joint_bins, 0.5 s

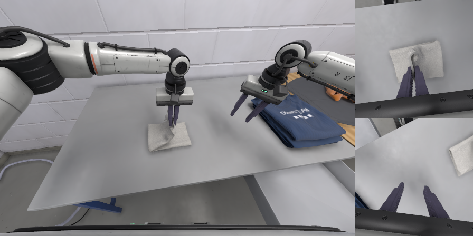R joints 87 55 -82 95 -88 88 -113, 501 -276 949, 6 12 -99, 44 89 14, 56. L joints 101 8 -107 77 104 -82 75, 486 21 922, -2 7 -100, -14 99 8, 8. Torso joints 359. Base. Head 0 48. Camera 149 0 1326, 67 0 -74, 0 -100 0

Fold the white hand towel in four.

128 128 128 128 128 128 128 111 103 82 120 72 118 126 120 13 128 128 128 128 128 128
